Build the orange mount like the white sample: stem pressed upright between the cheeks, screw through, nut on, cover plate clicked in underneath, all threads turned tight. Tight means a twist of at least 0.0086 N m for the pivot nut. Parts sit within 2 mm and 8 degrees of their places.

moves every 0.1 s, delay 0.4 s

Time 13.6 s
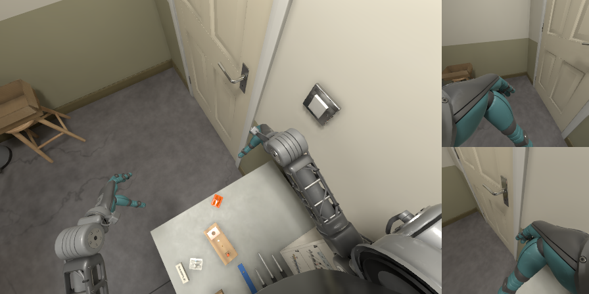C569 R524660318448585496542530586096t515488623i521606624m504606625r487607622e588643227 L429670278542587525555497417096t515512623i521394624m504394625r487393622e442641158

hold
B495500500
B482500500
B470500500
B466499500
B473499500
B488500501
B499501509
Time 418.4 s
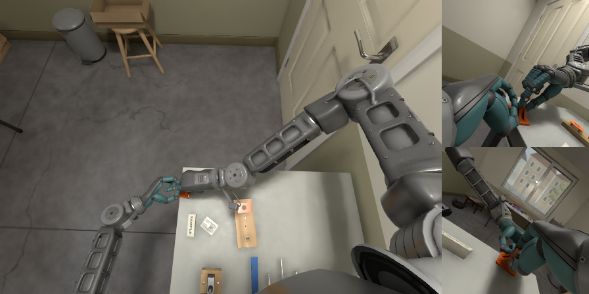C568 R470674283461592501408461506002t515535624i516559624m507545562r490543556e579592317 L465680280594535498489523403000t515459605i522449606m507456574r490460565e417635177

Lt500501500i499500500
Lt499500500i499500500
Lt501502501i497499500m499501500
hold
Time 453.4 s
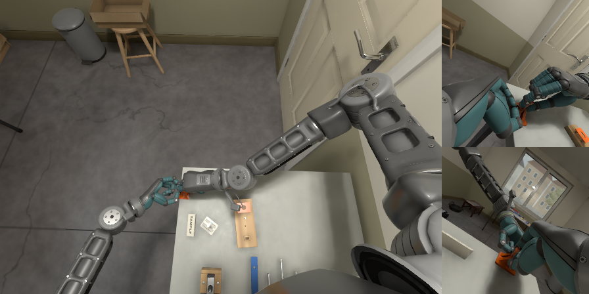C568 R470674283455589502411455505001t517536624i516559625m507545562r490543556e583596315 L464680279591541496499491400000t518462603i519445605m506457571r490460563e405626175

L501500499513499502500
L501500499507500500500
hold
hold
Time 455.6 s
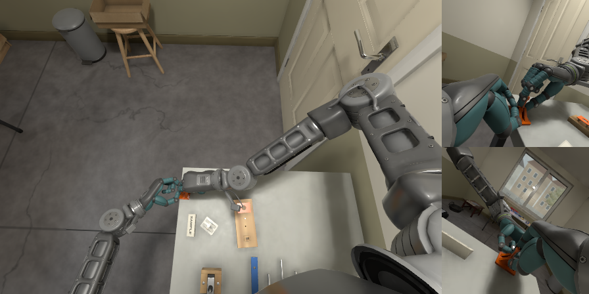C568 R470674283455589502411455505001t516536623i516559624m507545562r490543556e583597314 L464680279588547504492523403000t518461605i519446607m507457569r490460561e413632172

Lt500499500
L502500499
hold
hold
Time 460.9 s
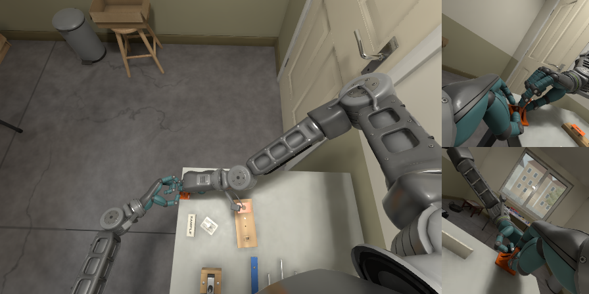C568 R470674283455589502411455505001t516536623i516559624m507545562r490543556e583596315 L464680279594535500495514401008t517470606i518437608m507457574r490460566e414633174

L499500500
hold
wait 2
L500500500494499496500t500496500i501505500
L500500499488499494500
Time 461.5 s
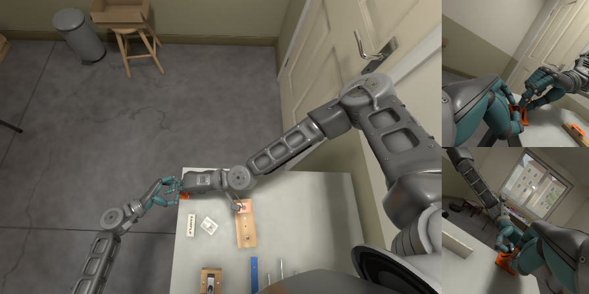C568 R470674283455589502411455505001t516536623i516559624m507545562r490543556e583596315 L464680279594535500495515401007t517469606i518437608m507457574r490460566e414633174

L499500499485497496500
L500500499485496499500t500501499e484488499
L500500499486496500500t500497498i500504498m500500499r500500499
L500500500487496501500t500501500i500501500m500500501r500500501
L501500500488497501500t501497499i501504498m500500499r500500499
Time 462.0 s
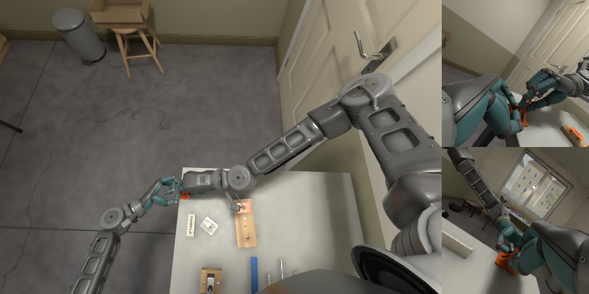C568 R470674283455589502411455505001t516536623i516559624m507545562r490543556e583597315 L464680279595530498496504400002t518466606i519441608m507457574r490460566e412632174

L501500499489497501500t500500501i500500501m500499501r500500501
L500500499493498501500i500498501
Li499497501
L501500500
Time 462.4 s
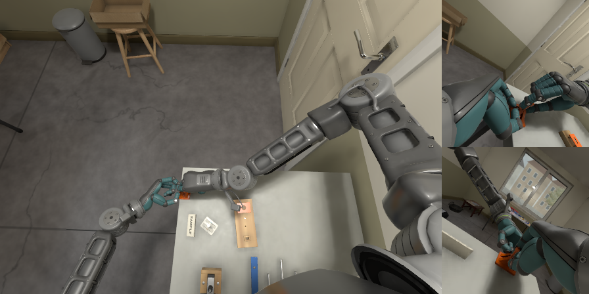C568 R470674283455589502411455505001t516536623i516559624m507545562r490543556e583597314 L464680279595530498502485401000t518464605i519444607m507457573r490460565e407628174

hold
hold
hold
Lt500497499i500502499m500500499r500500499
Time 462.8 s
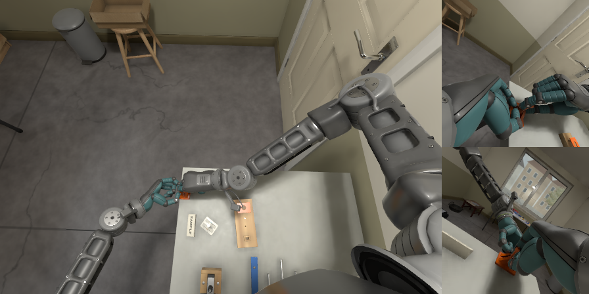C568 R470674283455589502411455505001t516536623i516559624m507545562r490543556e583597315 L464680278595530497505475403000t518464606i519443608m507456574r490460566e404625175

L501500500t501493497i501505498m500500497r500500497
Lt501490495i502509496
L501500499499500500500i501507497m500500497r500500497
L501500500t499502501i499497502m500500502r500500502
Lt499502501
Lt499503502m499500503
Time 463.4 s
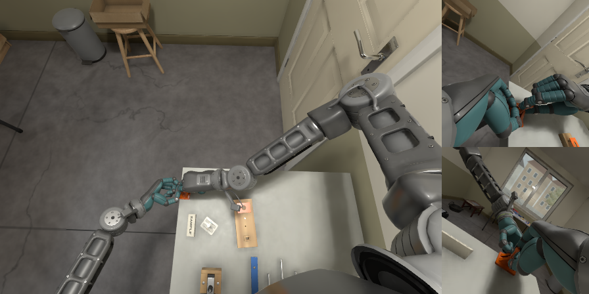C568 R470674283455589502411455505001t516536623i516559624m507545562r490543556e583597315 L465680278595531497505475403000t518461605i519445606m507456572r490460564e404625175

Lt500501501i499497502
Lm500500501
hold
Lt500496501i500504501
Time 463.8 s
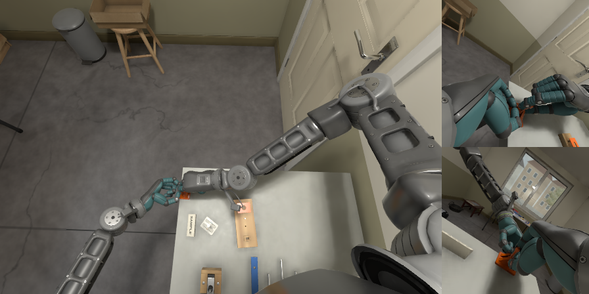C568 R470674283455589502411455505001t516536623i516559624m507545562r490543556e583597315 L465680279595531497505474403000t517462606i519444607m507456573r490460565e404625175

Lt500496500i500505500
Lt500496500i501505500
Lt501497498i501503498m500500499
Lt501494495i501506495m500500497r500500497
Lt501490493i501509493
Li502508494m500500497r500500497
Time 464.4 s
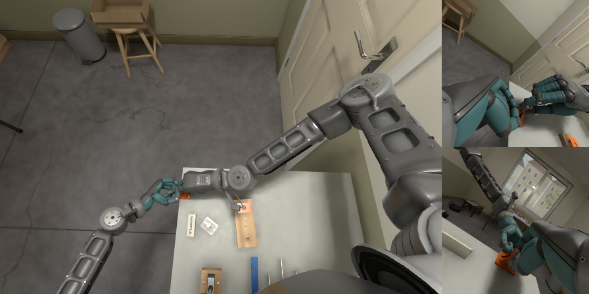C568 R470674283455589502411455505001t516536623i516559624m507545562r490543556e583596315 L464680279595531497505474403000t517461607i519445609m507456574r490460566e404625175

Li502509495m500500497r500500497
Lm500500497
Lm500500497r500500497
hold
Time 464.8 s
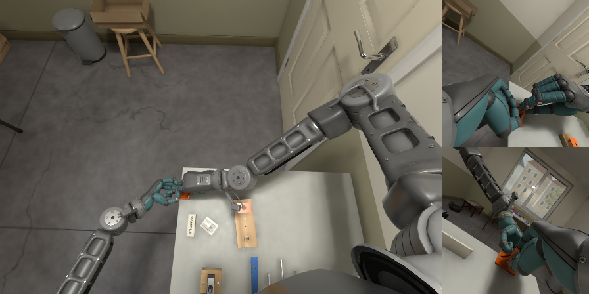C568 R470674283455589502411455505001t516536623i516559624m507545562r490543556e583597315 L465680279595531497505474403000t517461606i519445608m507456572r490460563e404625175

Lt502490495m500500497r500499497
hold
Lm500500497r500499498
hold
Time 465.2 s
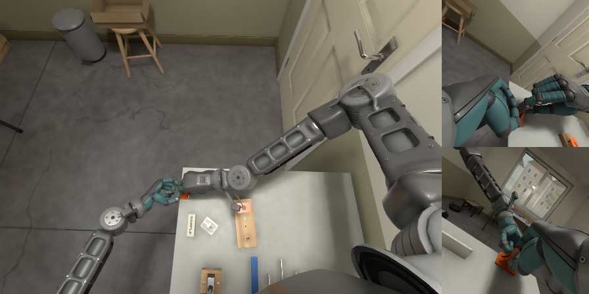C568 R470674283455589502411455505001t516536623i516559624m507545562r490543556e583597314 L465680279595531497505474403000t517461606i519445608m507456568r490460560e404625175

hold
L501500499506502499500m500499499r500499499
L501500499512503499500
L501500500514504499500
L501500500513504499500
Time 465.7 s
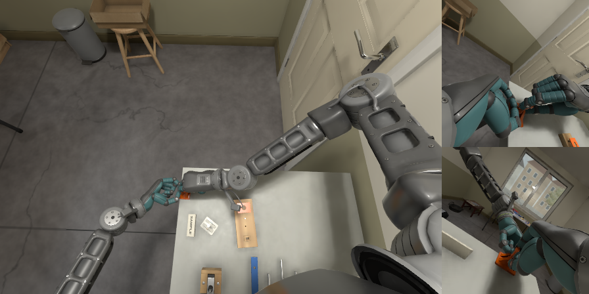C568 R470674283455589502411455505001t516536623i516559624m507545562r490543556e583597314 L465680279595531497505474403000t517461606i519445608m507456564r490458557e404625175

L501500500513503499500
L500500500513503499500
L500500500513504499500
L500500500513504500500
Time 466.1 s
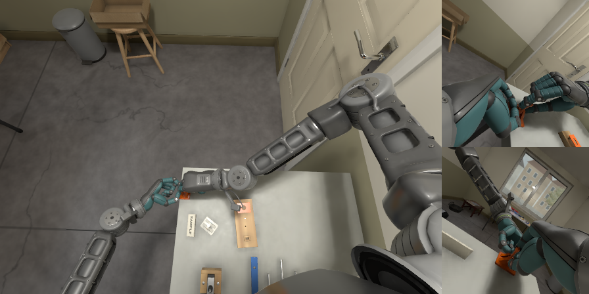C568 R470674283455589502411455505001t516536623i516559624m507545562r490543556e583597314 L465680279595530497501487401000t517461607i519445608m507455563r490457556e408629174

L501500500513504500500
L500500499512503500500
L500500499508502500500t503490493i501508495r500499500
hold
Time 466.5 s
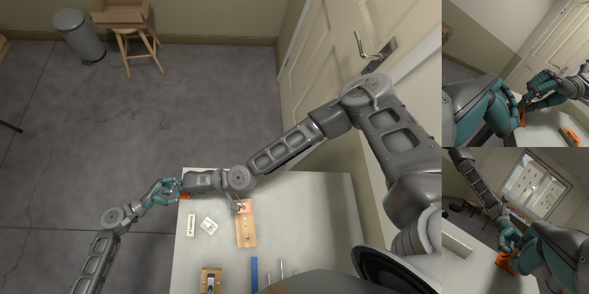C568 R470674283455589502411455505001t516536623i516559624m507545562r490543556e583597314 L465680279596529498496507400000t517461607i519446608m507455563r490457556e414633175

hold
Lt502490495m500500501
Lt500500499i501499499m500500502r500501501
Lt500504500i501495500r500501502
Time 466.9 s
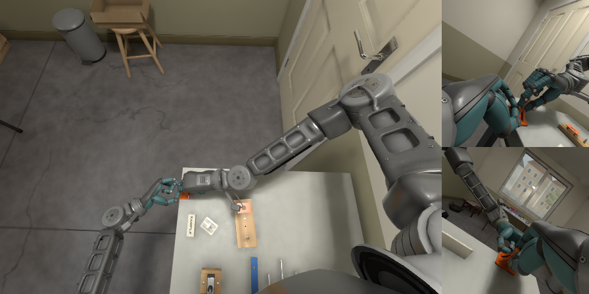C568 R470674283455589502411455505001t516536623i516559624m507545562r490543556e583597314 L465680279596529498491523403000t517461607i519446608m507455563r490457556e418636177

Lm500500503r500501503
L500500500i499497501
Lt501502500m500500502r500500502
Lm500500502
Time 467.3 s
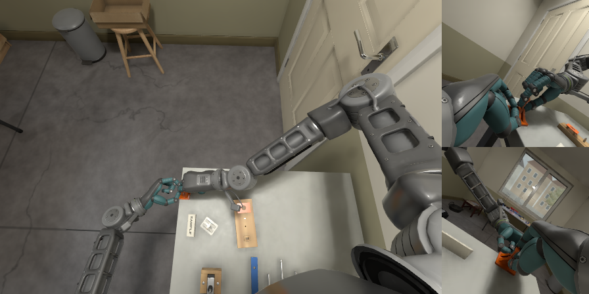C568 R470674283455589502411455505001t516536623i516559624m507545562r490543556e583597314 L465680279596529498491523403000t517461607i519445608m507455564r490457556e418636177

Lt501499499i500502499r500500501
Lt501492498i501508497r500500501
Lt501487496i502512495m500500501
Lt499488496i502512495
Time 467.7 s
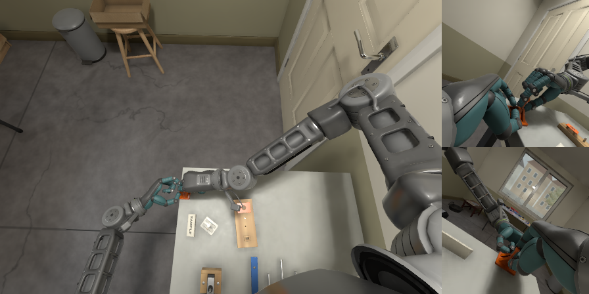C568 R470674283455589502411455505001t516536623i516559624m507545562r490543556e583597314 L465680279596529498491523403002t517465607i519441608m507455567r490458559e418636177

Lr500500501
Lt499490495
hold
Rt503516495 Li502510494m500500501
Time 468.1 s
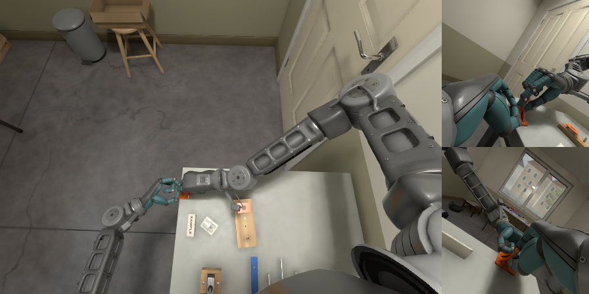C568 R470674283455589502411455505001t516536623i516559624m507545562r490543556e583597315 L465680279596529498491523403000t518460606i519446607m507455569r490458560e418636177

Lt500490494
hold
Lt500489494
hold
Lt498501500i501500500
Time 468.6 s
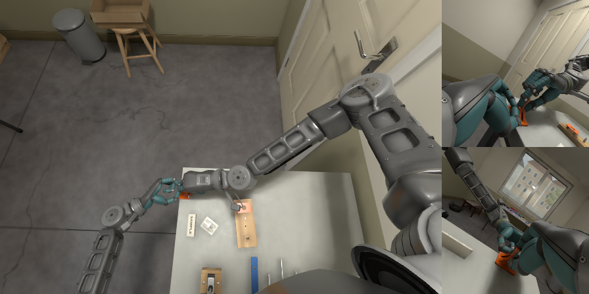C568 R470674283455589502411455505001t516536623i516559624m507545562r490543556e583597315 L464679279596529498491523403000t517460607i519447608m507455570r490458561e418636177

Lt497503500i501497500
Lt497506500i502495500
hold
Lt500504501i499497500
Lt502502501i497498500
Lt503502501
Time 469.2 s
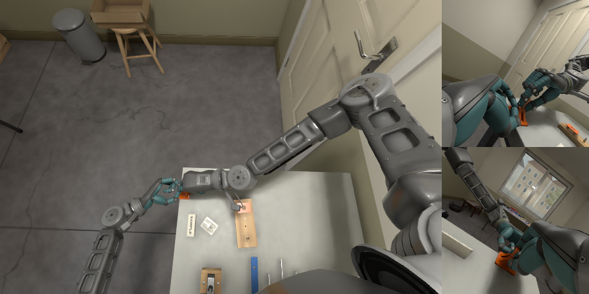C568 R470674283455589502411455505001t516536624i516559624m507545562r490543556e583596315 L464679279596529498491523403000t516460606i520446608m507455570r490458561e418636177

Lt503500500i499501500
Rt499516493i502489496 Lt502493498i501506499
Lt502487495i502511496
Lt502483494i502513495r500501501
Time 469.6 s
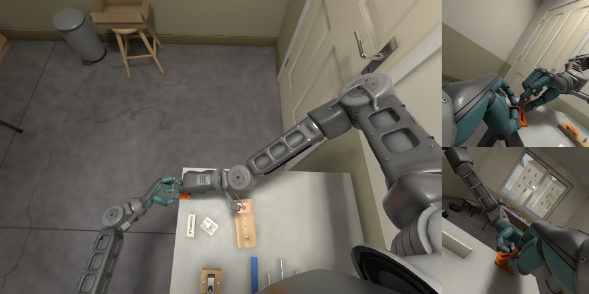C568 R470674283455589502411455505000t518537623i516556623m507545562r490543556e583596315 L465679279596529498491523403002t516465607i520441608m507455570r490458561e418636177

Ri503487494 L501499501t500484493i501513494
Lt500487494i500507497
Rt500513495i501487494
Rt500510496i497492496m500500501 Lt501487493
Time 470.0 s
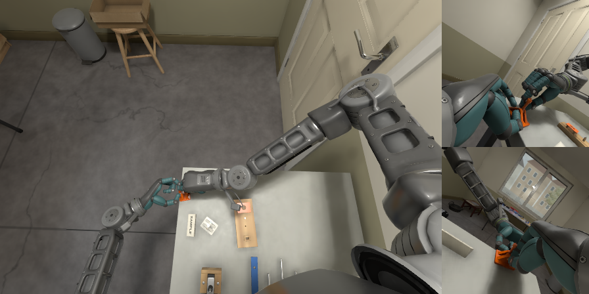C568 R470675283455589502411455505000t518542622i517552622m507545562r490543556e583597314 L464680278596529498491523403000t517464607i520448606m507455570r490458561e418636177

Rt500505499i496497499r500499501
Rt500500501i497502501m500499503r500499503 Li500505497
Rm500499504r500499504
Rm500499504r500499504
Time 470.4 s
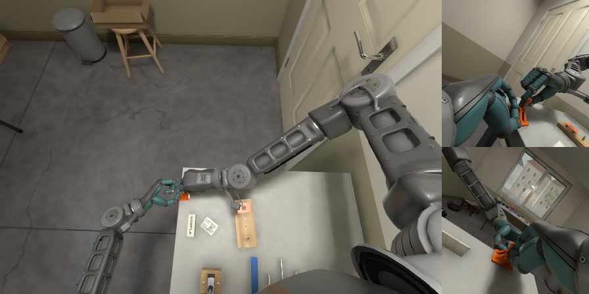C568 R470674284455589502411455506000t517542622i522551622m507545562r490543556e584597314 L464680278596529498491523403000t516462608i521452605m507455570r490459562e418636176

Rt502500500m499500503 Lt501488493i498503498
Lt503490495i498501499
Rm500500502 Lt501497498i498495501
Lt500503500i500491502
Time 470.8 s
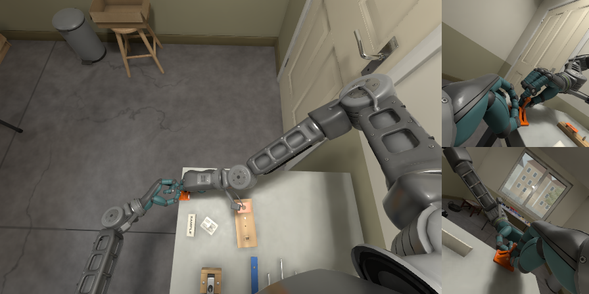C568 R470675284455589502411455505000t514542622i517554624m507544565r490542558e583597314 L464680278596529498491523403000t516461607i522452605m507455570r490459562e418636176

Lt500504500i501491502
hold
Lt501500499i500498500
Rr500500501 Li499499500
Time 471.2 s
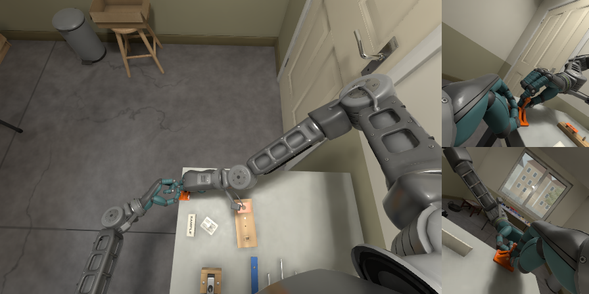C568 R470675284455589502411455505000t514542622i517554624m506544569r490541561e583597314 L464680278596529498491523403000t515462607i520450606m507455570r490459562e418636176

Lt499500500i501500500
Lt500499500i499500500m500500501r500500501
Lt501499499i498499500m500501504r500501503
Lt502499499i498499500r500501504
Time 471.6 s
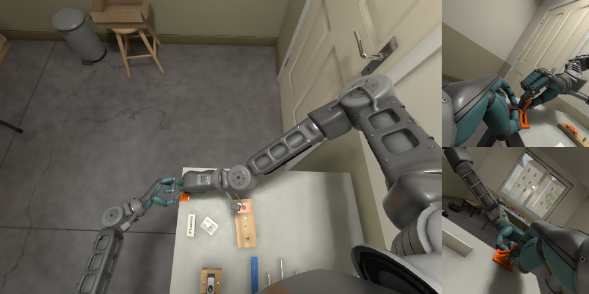C568 R470675283455589502411455505000t515542622i517554624m507544569r490541561e583597314 L464680279596529498491523403003t516466607i521441608m507455570r490459562e418636177

L500500500t502502499i498496500
R500499499t501501500i500498500 L499499499499498500500
R500499500t501502499i500497499 L498499498498498500500t501502499
Rt501503499i501496499 Lt501501499i500499500
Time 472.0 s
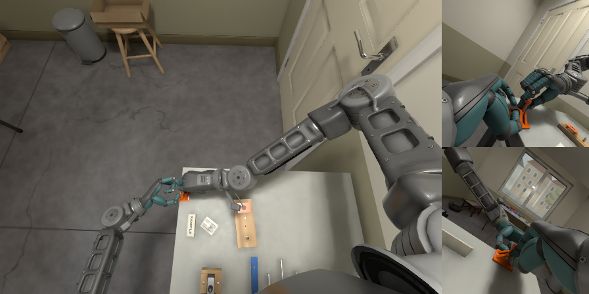C568 R470675283455589502411455505000t515542622i517554624m507544569r490541562e583597314 L464680279596529498491523403004t516467607i519441608m507456572r490459563e418636177

Rt501505498i501495498m500500499r500500499
Rt501506498i501494498
R500500500t500499502i499501502m500500505r500499505 Lt499499501
hold
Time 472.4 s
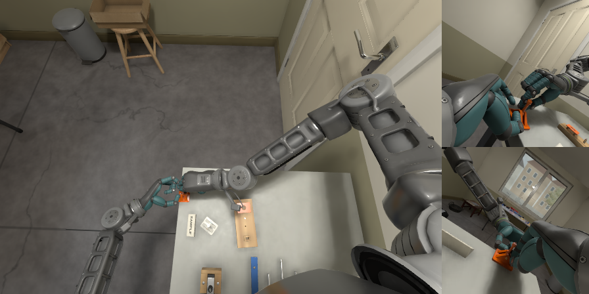C568 R470675283455589502411455505000t515541623i517554624m507544569r490541562e583597314 L464679278596529499493522403008t518469606i518437608m507456574r490460566e418635175

Rt500501501i500498501
Rt500501500i500498500r500500501 L499500498499498501500
Rt501510497i502488496m500500499r500500498 L499501495497496502500
Rt503519493i504480492m500500497r500500497 L499501493496496503500
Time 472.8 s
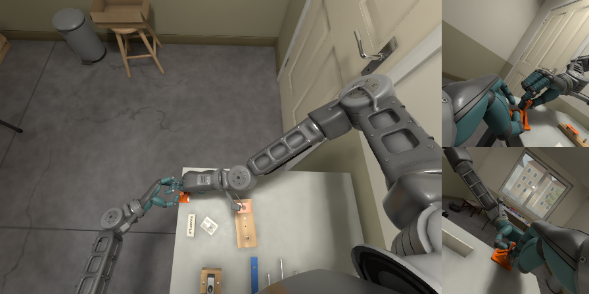C568 R470675283455589502411455505000t515541623i516553625m507544570r490541562e583597314 L464679278596529499493521403008t518470606i518437608m507456574r490460566e418635175

Rt502518493i503482492r500500497 L500501496496497504500
Rt502509497i502491497m500500497r500500497 L501500500497499504500
Rt501503499i501497499m500500497r500500497
Rm500500497r500500497
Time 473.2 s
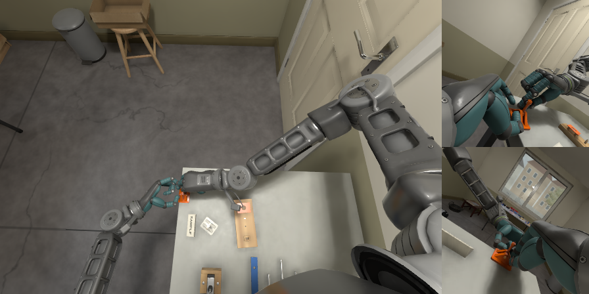C568 R470675283455589502411455505000t515541624i516552626m507544574r490540566e583597314 L464680277595531501495519402008t517469607i518437608m507456574r490460566e417635173

Rt501503499m500500497r500501498
hold
R501499500t500501499i500499499m499500500r500501500 L500500500
R503497501t500493500i499507501m500500503r500499503
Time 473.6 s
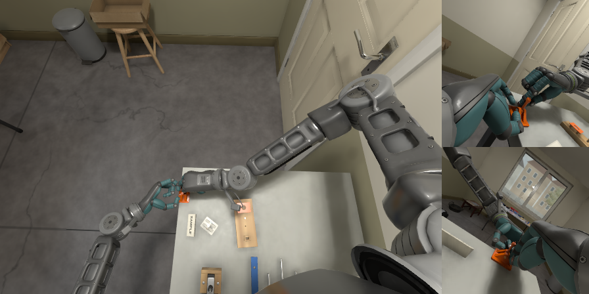C568 R470675283455589502411455505000t515542624i518552626m507544570r490541562e583597314 L464680276594535502496515401008t517469607i518437608m507456574r490460566e415633171

R503497501t500485500i498515501m500500506r500499505
Rt500484500i498516500m500500506r500499505
Ri499510499r500500504
Rt500496500i499504499
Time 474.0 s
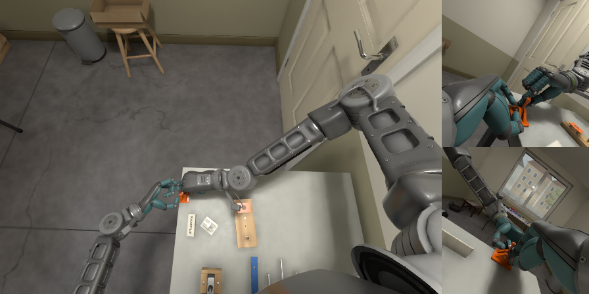C568 R470675283455589502411455505000t515541624i518552626m506544567r490541560e583597314 L464680276594535502496515401008t517469607i518437608m507456574r490460566e415633171

hold
hold
hold
hold
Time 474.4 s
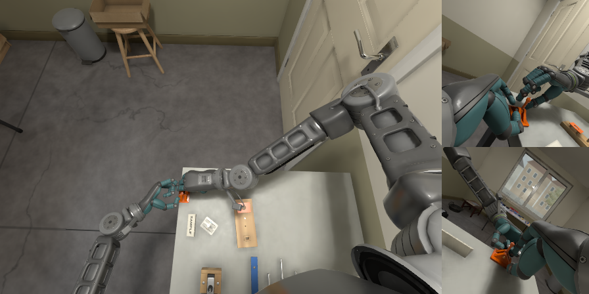C568 R471674283455589502411455505016t515525624i516568626m506544574r490540565e584596314 L464680276594535502496515401008t517469607i518437608m507456574r490460566e415633171

R499500498500501501500
R497499495500502504500
R496499492t500501500
R497501492501501502500
R497501492
R498501492500500500500
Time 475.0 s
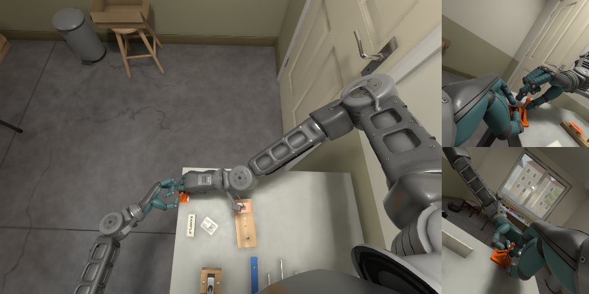C568 R470674283454589502412454506017t515524624i515569625m506544574r490540566e584597314 L464680276594535502496515401008t517469607i518437608m507456574r490460566e415633171

R499501494
hold
hold
hold
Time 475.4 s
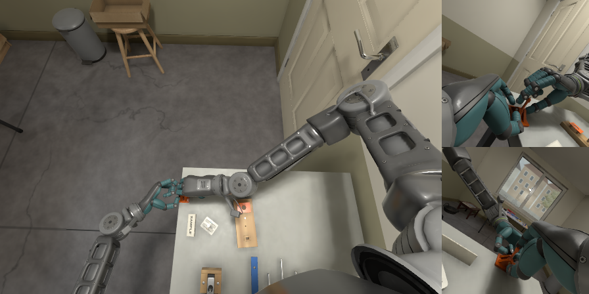C568 R469674279451587504413451506016t515525624i515569625m506544574r490540566e584600313 L464680276594535502496515401008t517469607i518437608m507456574r490460566e415633171

R500501501t500504500i500496500
R501501501
R501501501t500504500i500496500
Rt500504500i500496500
Rt500504500i500496500
Rt500500499i500499500
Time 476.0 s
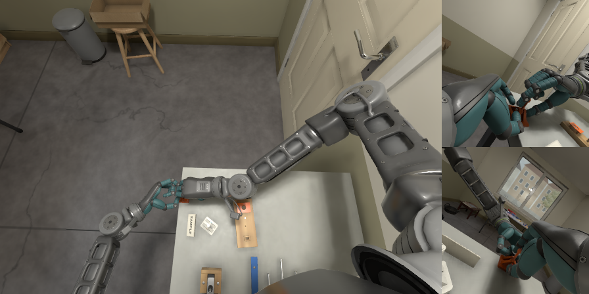C568 R469674278452587503413451506015t515526624i515568625m506544574r490540566e583601313 L464680276594535502496515401008t517469607i518437608m507456574r490460566e415633171

Rt500504499i500496499m500500499r500500498
Rt501509497i501492497m500500497r500500497
Rt501511497i501490497r500500497 Lt500500499
Rt501511497m500500497r500500497
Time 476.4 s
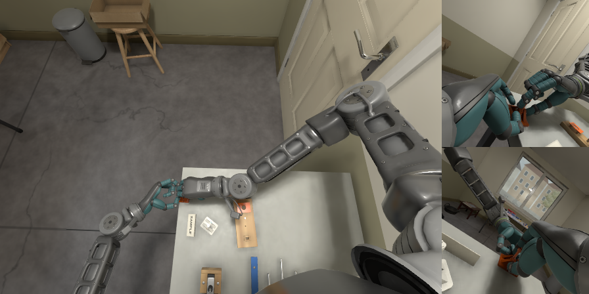C568 R469674279452587503413451506009t515530625i515564626m506544574r490540566e583601313 L464680276594535502496515401008t517469607i518437608m507456574r490460566e415633171

Ri501493498m500500497r500500497
Rm500500497r500500497
Ri501493498m500500497r500500497
Ri501492498m500500497r500500497
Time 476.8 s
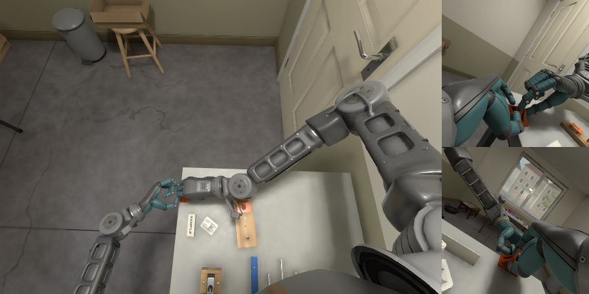C568 R469674279452587503413452506006t515532624i516561624m506544572r490540564e583601313 L464680276594535502496515401007t518469607i518437608m507456574r490460566e415633171

Rt501512497i501490497m500500497 L500500500499500500500t500499501
R499501500500500499500t501515496i502487496m500500497r500501498 L500501500494500499500t500498500i500503499r500500499
R498501500500500497500t501515495m500500497 L499501500489500499500t500494498i501506497m500500497r500500497
R498502500500500497500t501515495i502486495 L499500500486498498500t501491496i502509496
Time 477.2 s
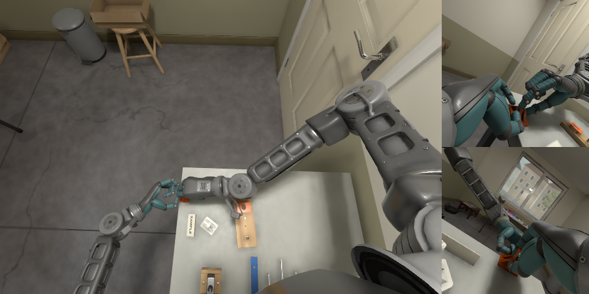C568 R469674279452588503413452506005t515532624i516560624m506544568r490541560e583600313 L464680276594535502496515401007t518469606i518437608m507456574r490460566e415633171

R498502500500500497500i503485495m500501498r499501499 L499499500485496498500i501507497m500500497r500500497
R500504500 L501499499486496499500t500495498m500500497r500500497
Rt501510497i503484494r500501499 L500500500487497499500t499506503i499494503m499501503r500500503
L500500500487497499500t499508504i498493504
